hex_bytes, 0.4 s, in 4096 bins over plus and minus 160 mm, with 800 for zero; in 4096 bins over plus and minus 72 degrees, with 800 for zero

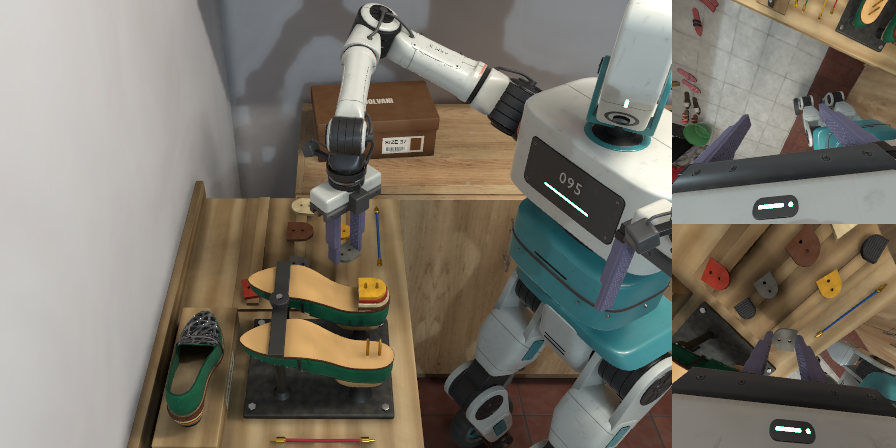R 20 881 930, 0 100 0, 76 0 65, 42. L 379 637 519, 0 100 0, -49 0 87, 128. Camera 1857, 0 66 75, 100 0 0

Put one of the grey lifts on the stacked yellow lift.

69C76C65F7FF80032ABD7800801800800800800000
